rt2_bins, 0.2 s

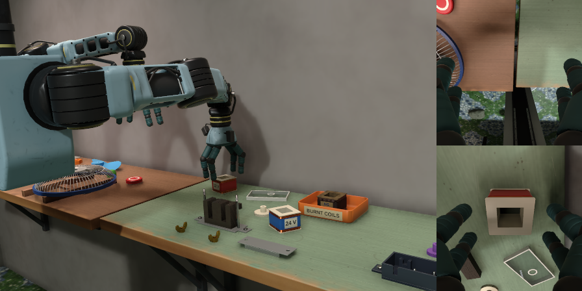R 607 -73 58, 0 0 -100, 97 -23 0, 79, tips 19 -47 131, 19 48 131, -19 48 131, -19 -48 131. L 440 81 226, 0 0 -100, 0 -100 0, 112, tips 19 66 131, 19 -66 131, -19 -66 131, -19 66 131. Base. Camera -332 -894 367, 73 65 -18, 65 -75 -6

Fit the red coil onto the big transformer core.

0 129 129 117 128 128 126 95 128 129 128 128 127 128 128 127 128 128 129 128 128 128 128 128 128 128 0 128 128 128 128 128 128 128 128 128 128 128 128 128 128 128
